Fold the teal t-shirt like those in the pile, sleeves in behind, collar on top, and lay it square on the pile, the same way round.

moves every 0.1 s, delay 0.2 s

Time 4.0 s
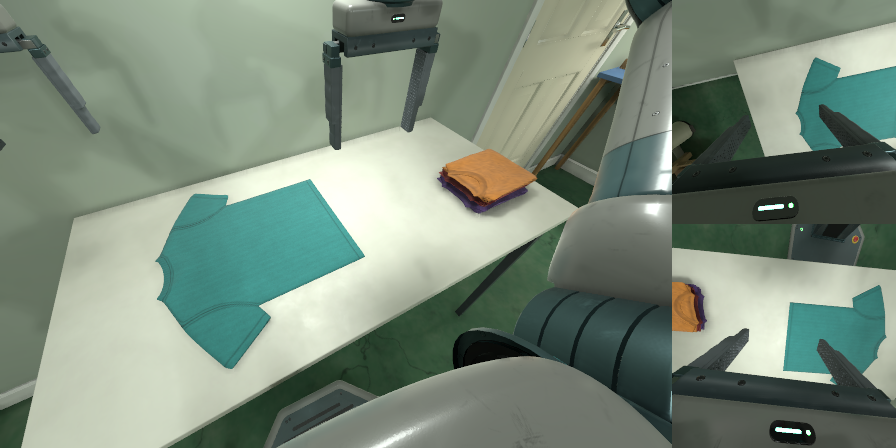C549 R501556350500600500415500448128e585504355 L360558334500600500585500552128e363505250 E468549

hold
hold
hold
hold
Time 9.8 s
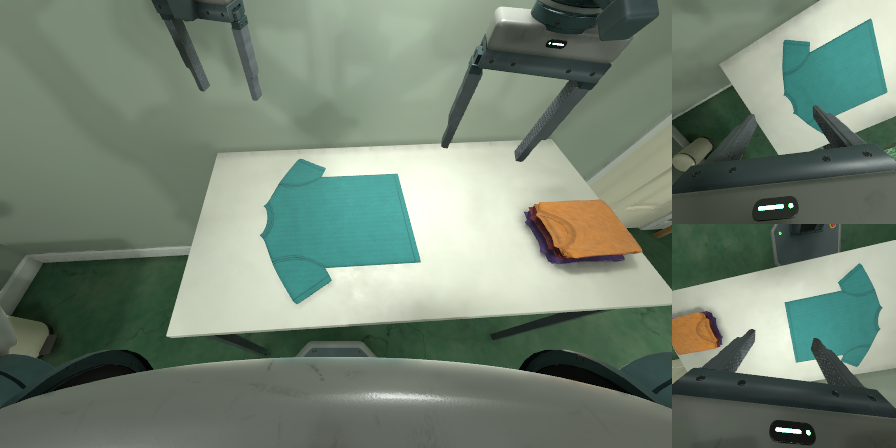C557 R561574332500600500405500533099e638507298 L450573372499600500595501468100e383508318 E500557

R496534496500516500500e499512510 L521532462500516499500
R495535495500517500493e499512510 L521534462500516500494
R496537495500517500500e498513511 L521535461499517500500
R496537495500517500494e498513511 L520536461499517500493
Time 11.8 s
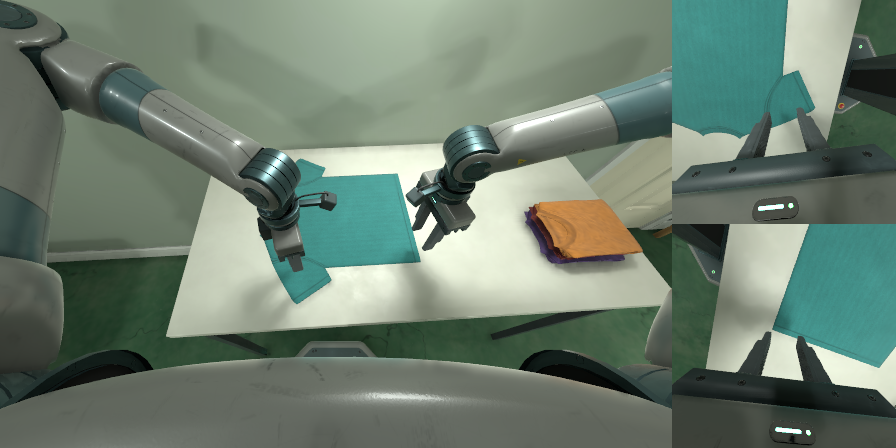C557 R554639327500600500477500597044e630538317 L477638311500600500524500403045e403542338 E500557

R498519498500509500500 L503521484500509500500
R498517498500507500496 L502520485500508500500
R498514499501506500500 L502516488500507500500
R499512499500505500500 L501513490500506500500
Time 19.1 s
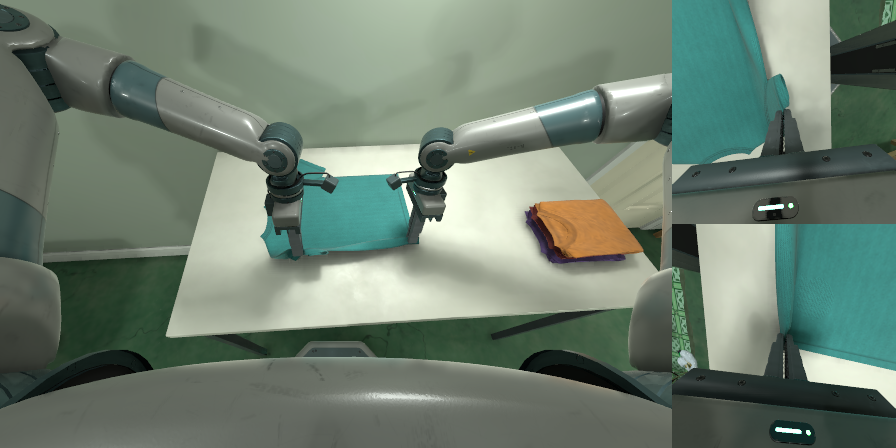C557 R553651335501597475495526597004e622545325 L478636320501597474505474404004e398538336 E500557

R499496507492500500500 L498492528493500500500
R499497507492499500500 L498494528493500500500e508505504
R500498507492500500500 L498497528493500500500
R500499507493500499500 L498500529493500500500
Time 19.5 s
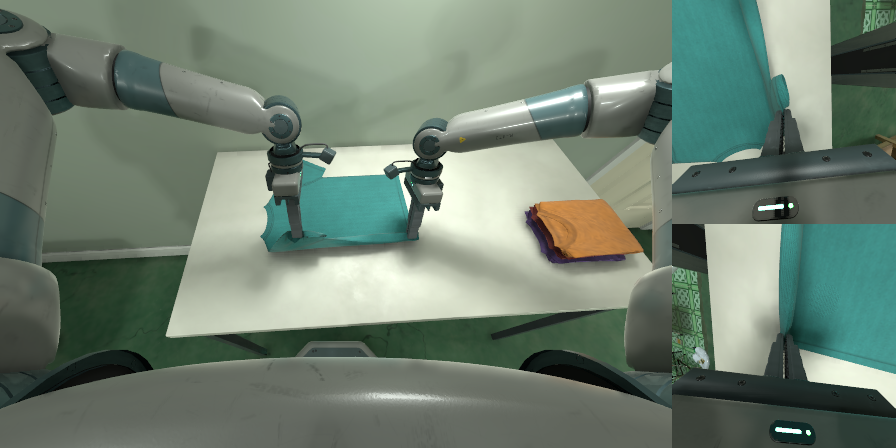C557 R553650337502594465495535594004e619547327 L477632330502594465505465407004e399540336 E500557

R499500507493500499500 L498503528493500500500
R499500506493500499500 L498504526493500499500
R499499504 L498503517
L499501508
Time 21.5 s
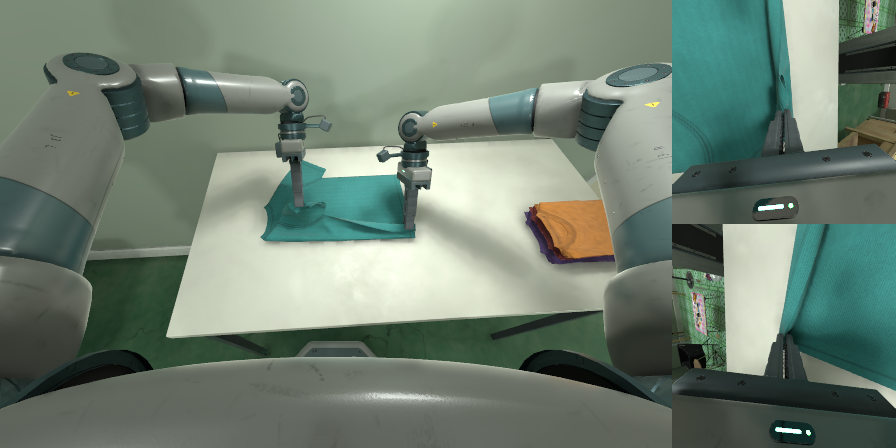C557 R553652344503582443496557582004e606555334 L476641356503581442504441419004e415556341 E500557

R499504502493500500500 L499518511494500500500
R499504501494500500500 L499519508494500500500
R499504500494500499500 L499520506494500500500
R500504500494500499500 L499521503494500500500
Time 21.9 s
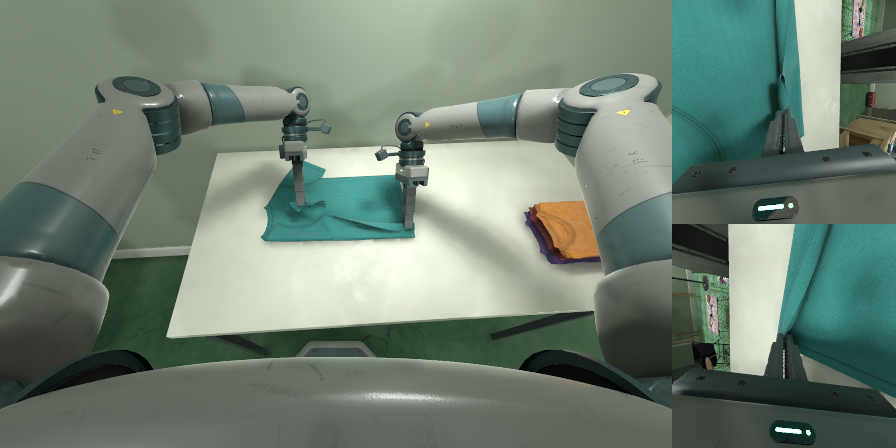C557 R552654345503576436496565576004e602560335 L476648361503576435504435424004e424565342 E500557

R500503500494500499500 L500520502494500500500
L500513500
R500501499498499500500
L499500498
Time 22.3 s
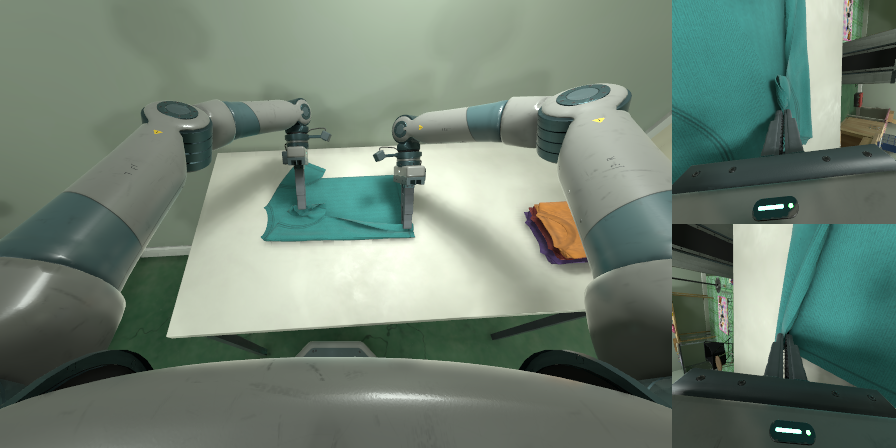C557 R552656346504572430496570572004e598563336 L476655362504570429504429430004e434574341 E500557

hold
hold
hold
hold
R500499499
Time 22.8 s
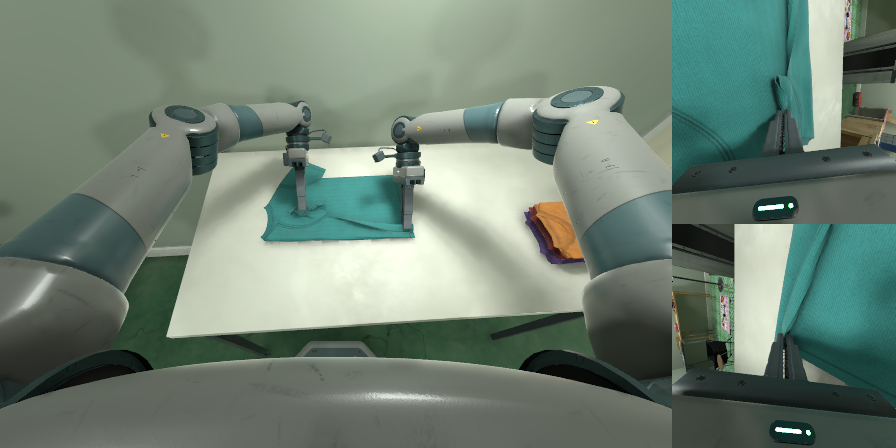C557 R553656346504571430496570571004e597564336 L476655362504571429504429429004e434574341 E500557

R500499499
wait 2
L499495496501500500500
R500499499 L499492494502500500500
R500499499 L499487491503500500500
L500485489504500500500e480482501
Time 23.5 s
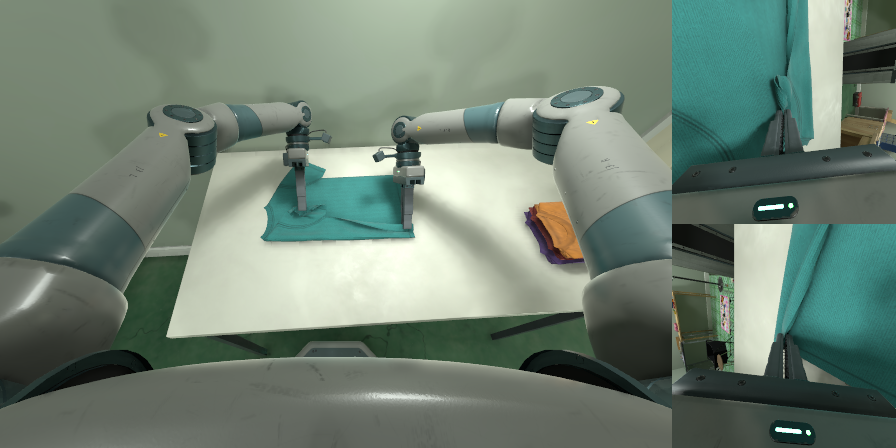C557 R553656346504571430496570571004e597564336 L475654361503572430504430429004e431572341 E500557

L500483486505500500500e477479501
L500482484506500500500
L500482482506500500500
L500484480506500500500
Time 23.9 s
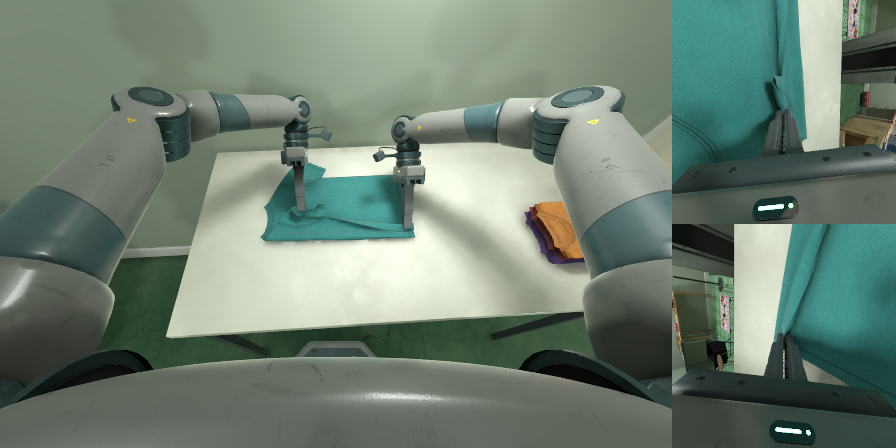C557 R553655346504571430496570571004e597564336 L476649357503576435504435424004e421564342 E500557

L500485479506500500500
L500487479506500500500
L500489480506500500500e484484497
L500491481505500500500
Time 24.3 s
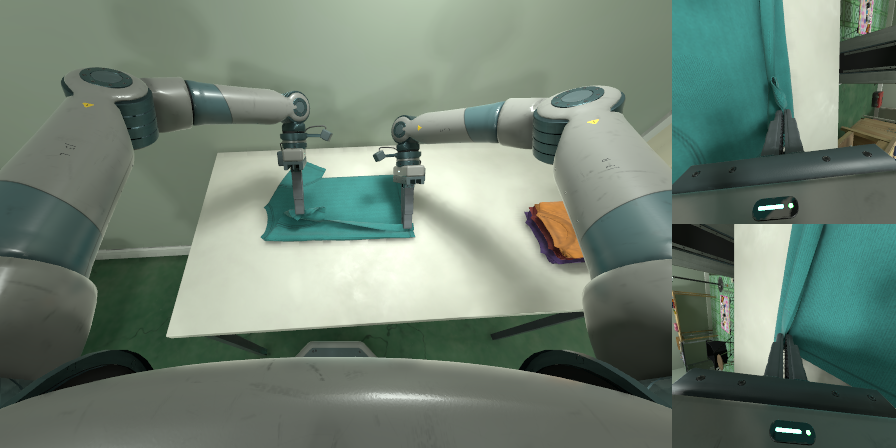C557 R553655346504571430496570571004e597564336 L476644350502581442504442419004e412557340 E500557

L500493485504500500500
L500495488503500500500
L500497492
hold
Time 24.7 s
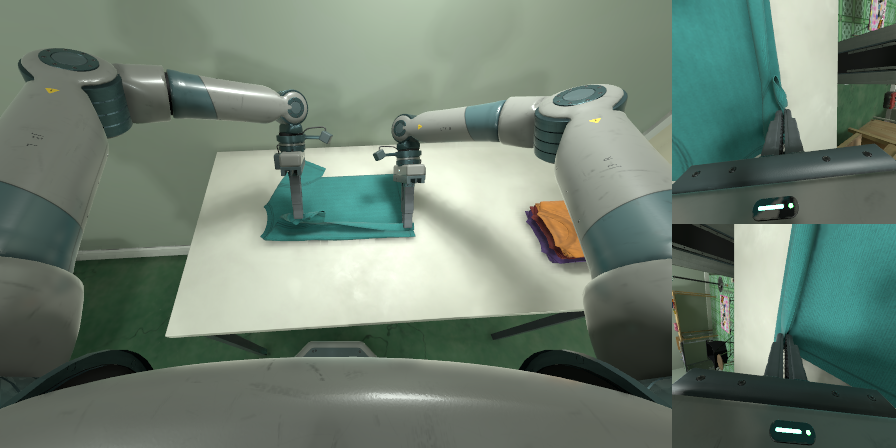C557 R553655346504571430496570571004e597563337 L476640345502585447504447416004e407551339 E500557

hold
hold
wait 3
L500496496502500500500
L500493493505500500500
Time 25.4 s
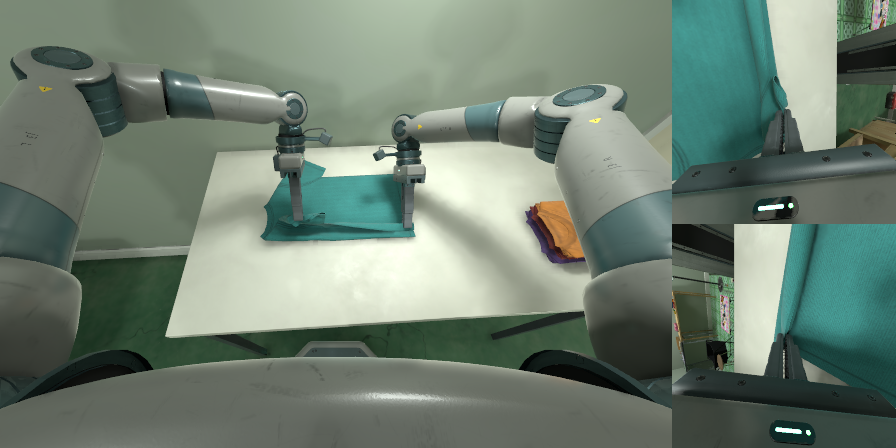C557 R553655346504571430496570571004e597563337 L476640344502585447504447415004e406551339 E500557

L500489490508500500500
L501487487510500500500
L501486483511500500500
L501488480513500501500
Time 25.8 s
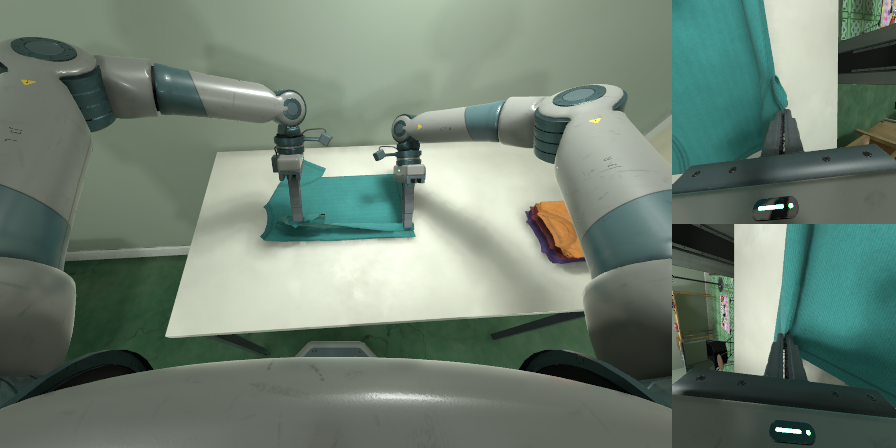C557 R553655346504571430496570571004e597563336 L476637341502589454504454411004e403546338 E500557

L502492477514500501500
L502496476514500501500e494480496
L502500474513500501500e498484498
L502503474513500501500e503487500
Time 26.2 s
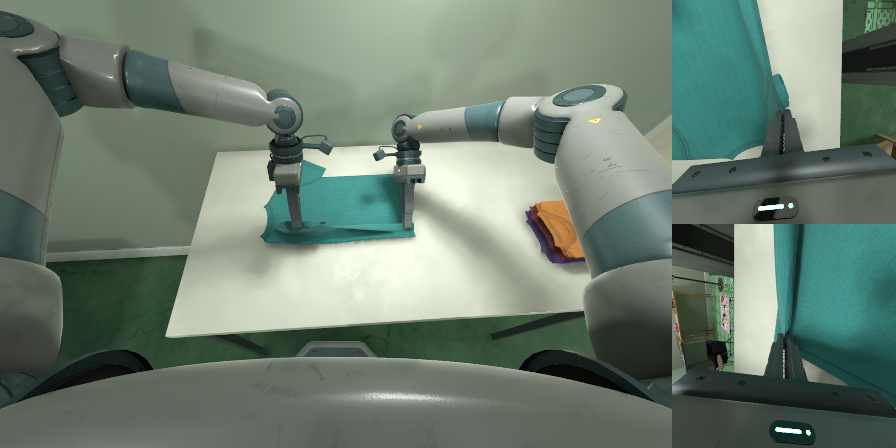C557 R553655346504571430496570571004e597563337 L477634334501596471505471405004e399539336 E500557

L503505475512500500500e505492501
L503506477510500500500
L502507481508500500500
L501506485506500500500
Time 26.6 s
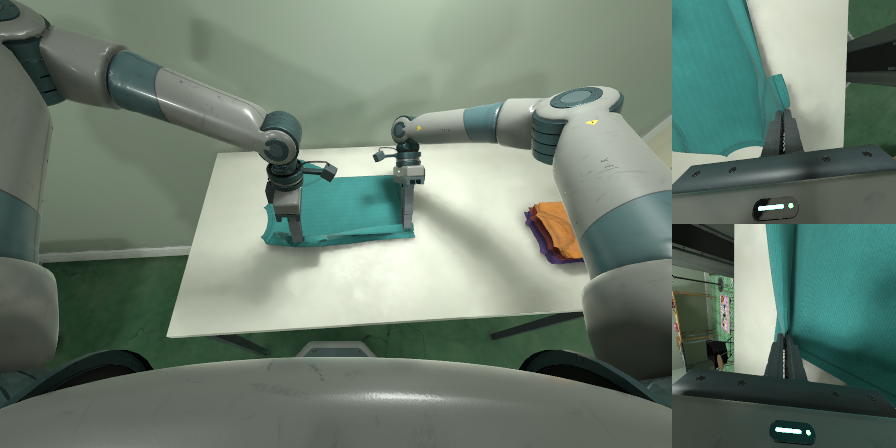C557 R553656346504571430496570571004e597564337 L478637325500599486505486401003e400535336 E500557

L500503493502500500500
L500499501498500500500
L499497508495500500500
L499496511494500500500
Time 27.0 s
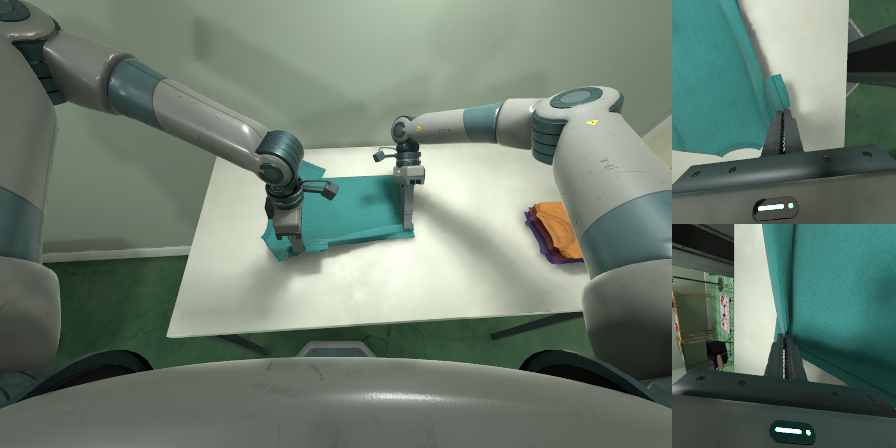C557 R553656346504571430496570571004e597564337 L478639322500599490505490401003e401536336 E500557

L499496513493500500500
L499496514492500499500
L499497516490500499500
L499497519490500499500
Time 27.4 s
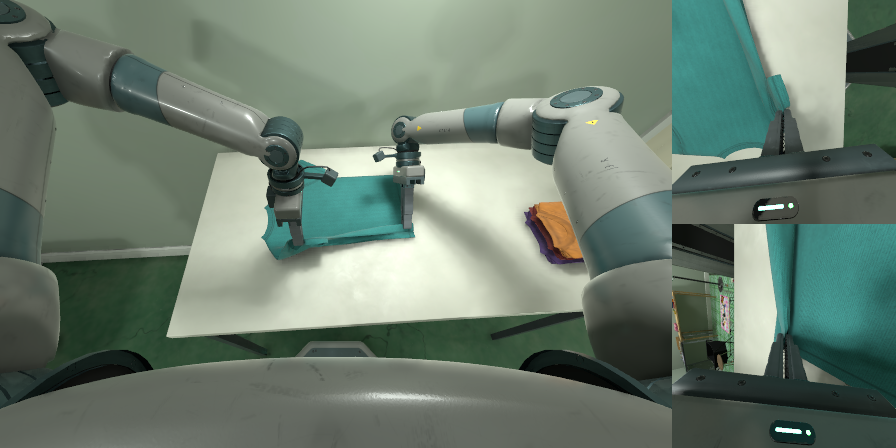C557 R553656346504571430496570571004e597564337 L478638327500598480505480402003e400537336 E500557

L499498521489500499500
L498500522488500500500
L498503523488500500500e512516506
L498505524488500500500e515519507
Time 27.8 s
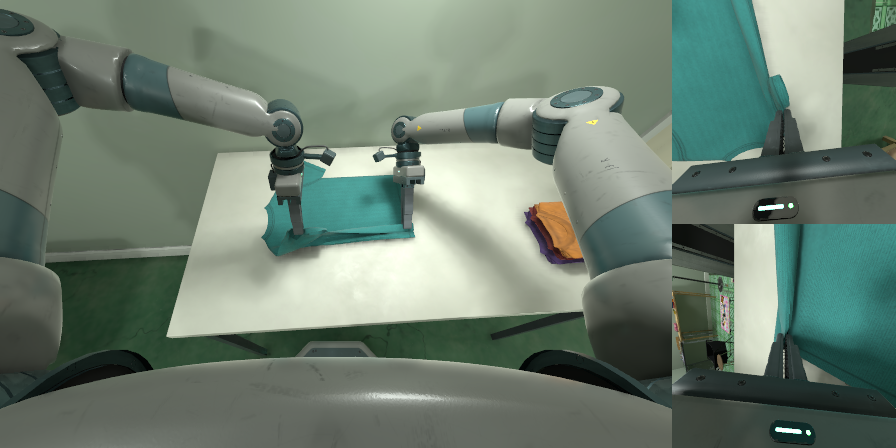C557 R553656346504571430496570571004e597564337 L477637334502594466505466406003e400541336 E500557

L498507523488500499500e518522508
L499508522487500499500e520523508
L498511521488500499500
L499513520488500500500
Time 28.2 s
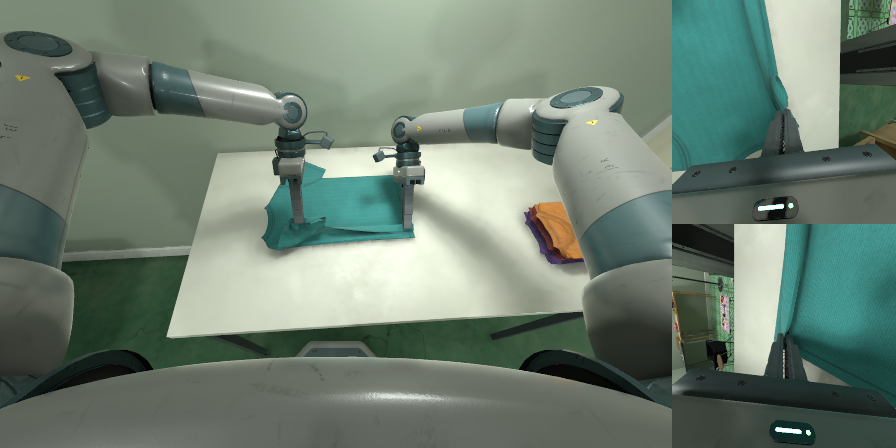C557 R553656346504571430496570571004e597564337 L477640343502587451504451413003e405548339 E500557

L499514518489500500500
L499516515490500500500
L499517513491500499500
L499518511493500499500
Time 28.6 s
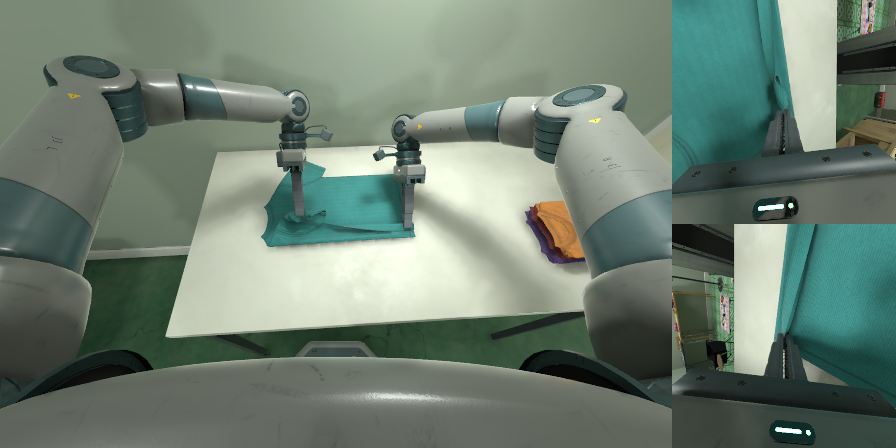C557 R553655346504571430496570571004e597563336 L476644350503579439504439421003e414557341 E500557

L499518508494500500500
L499518506495500500500
L500516504496500500500
L500513503497500500500
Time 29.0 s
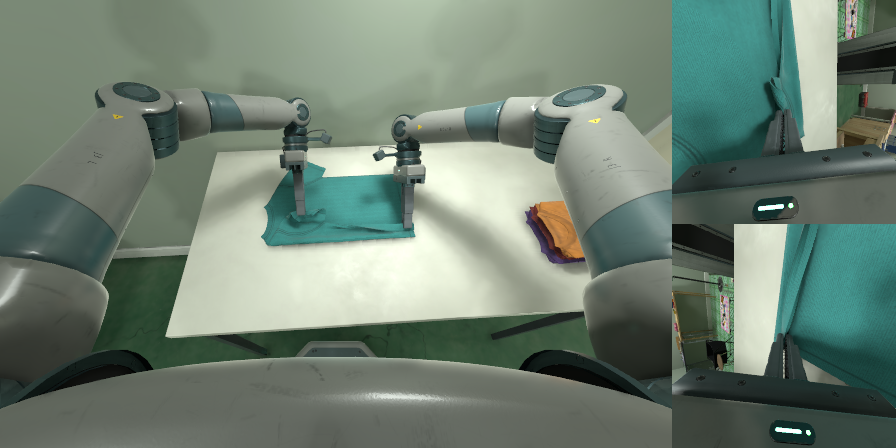C557 R553655346504571430496570571004e597563336 L476651354504573432504432427003e422566341 E500557

hold
L499503500
hold
hold
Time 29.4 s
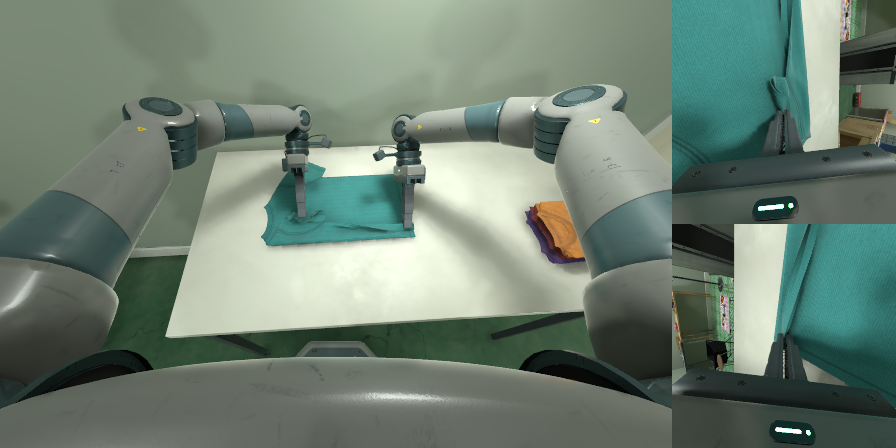C557 R553655346504571430496570571004e597563336 L476654355504571430504430429003e426570341 E500557

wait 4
L500499500
hold
L500499499
hold
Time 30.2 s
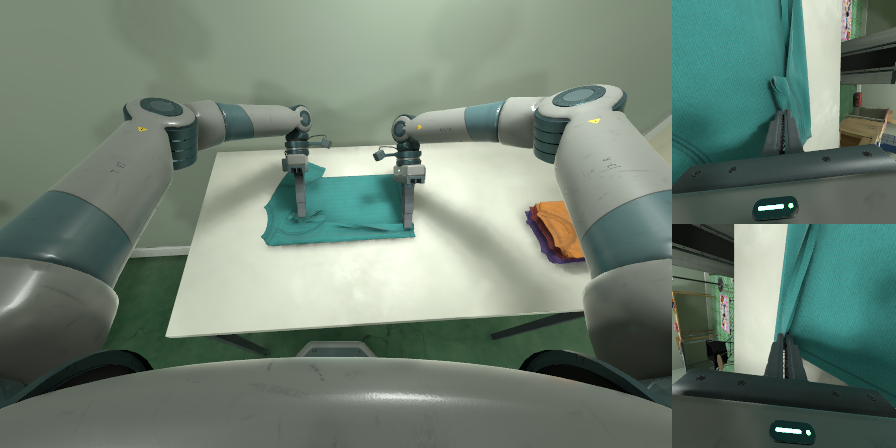C557 R553655346504571430496570571004e597563336 L476655356504571430504430429003e426571341 E500557

hold
hold
R500497500500501500510 L499497500500500500510e509499502
R500495501500501500512 L499495501500500500513
R500494502 L499494502
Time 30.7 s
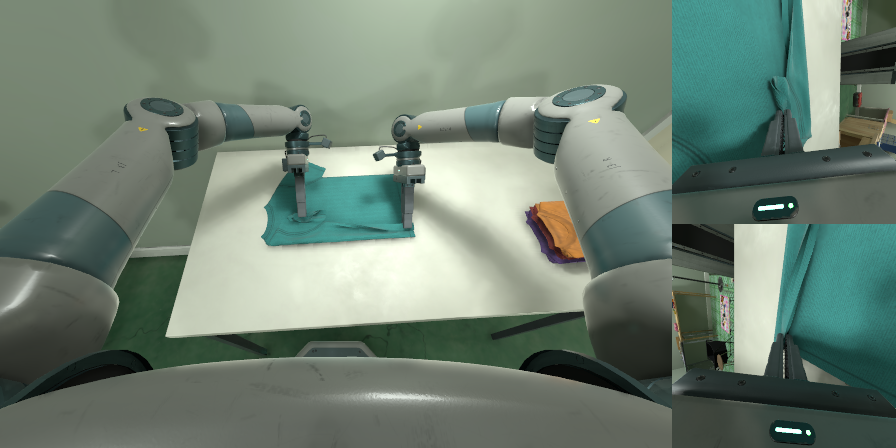C557 R553655346504571430496570571013e597563336 L476655356504571430504430429003e426570341 E500557

R499494502500500500510 L500494502500500500510
R499494504 L500494504
R499494505500500500510 L499494505500500500510
R499496505 L499495505
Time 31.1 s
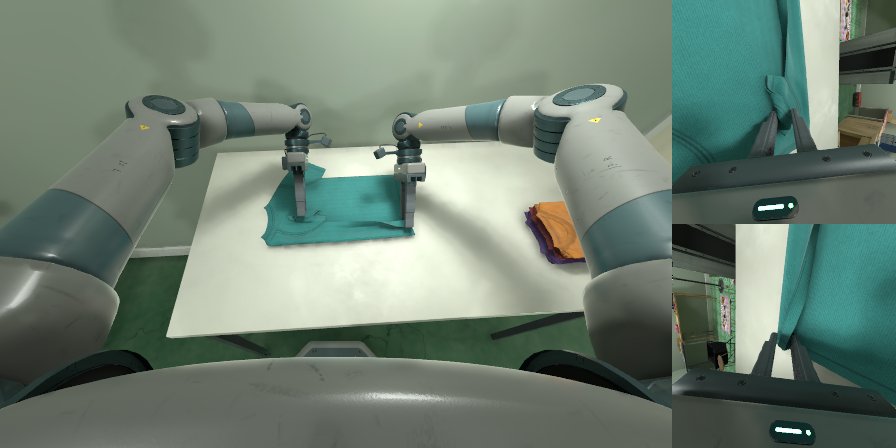C557 R553654347504571430496570571026e597563337 L476653357504571430504430429026e427570342 E500557

R499497505 L499496505
R499498504 L500498504
R500499504 L499499503
R500499502 L499499501
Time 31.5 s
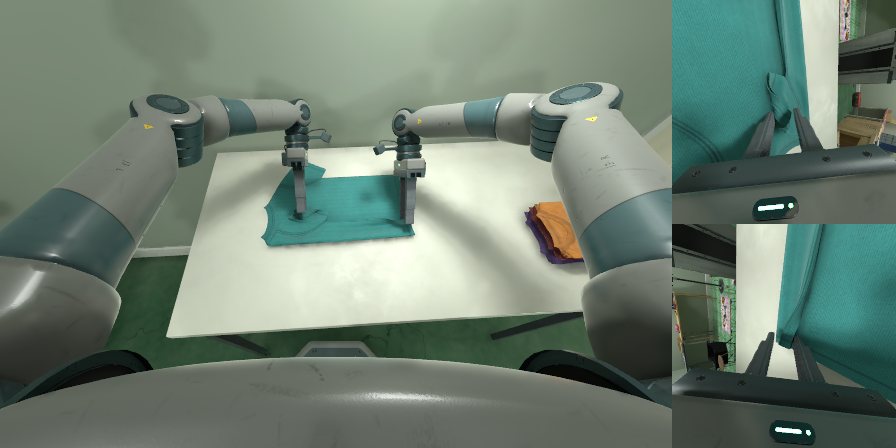C557 R552653350504571430496570571036e595563337 L476652360504571430504430429036e429570342 E500557

L499499500
hold
hold
hold
hold
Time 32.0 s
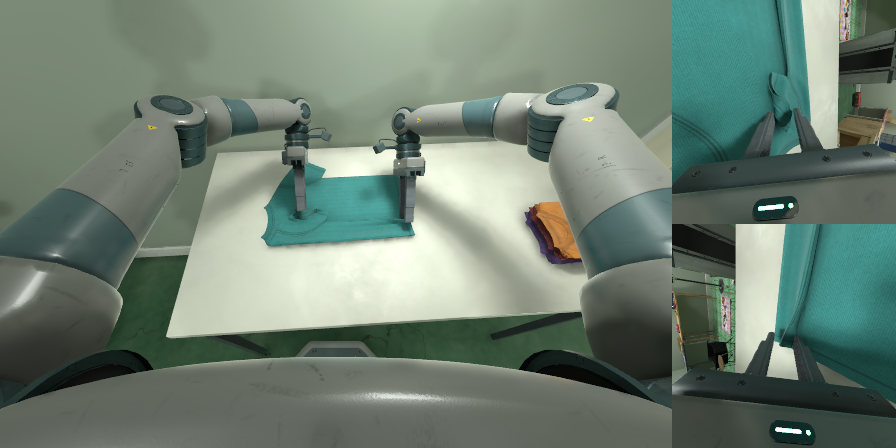C557 R552653350504571430496570571036e595563337 L476652360504571430504429429036e430570342 E500557

hold
R499499498
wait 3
R500498500 L499499498502500500500
R500498500501500500500 L499499498505500500505
R499498500502500500500 L499498498507500500500
R499498500503500500500 L499498498508500500503
R499498501503500500500 L499499497510500500500
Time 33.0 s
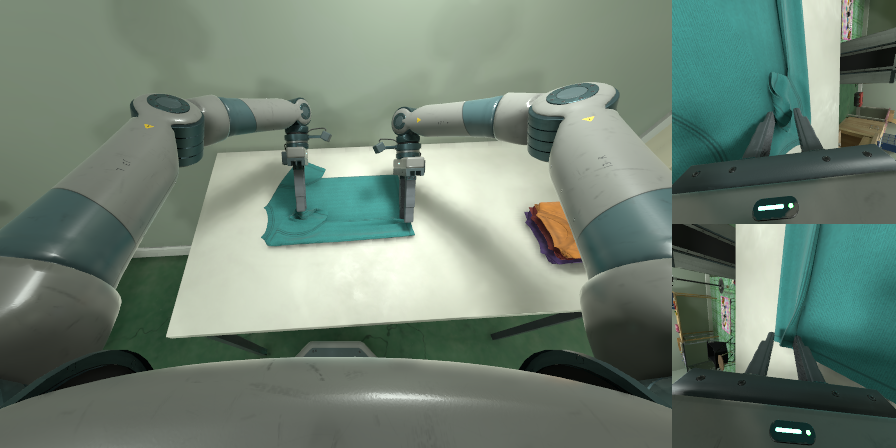C557 R552652350504571430496570571036e595562337 L475652360503573432504432427041e426568342 E500557

R500498502504500500503 L499499497511500501505
R500498502504500500500 L499499497512500501500
R500498503504500500500 L499500498513500501505e483481498
R500498504504500500500 L498500499515500500500
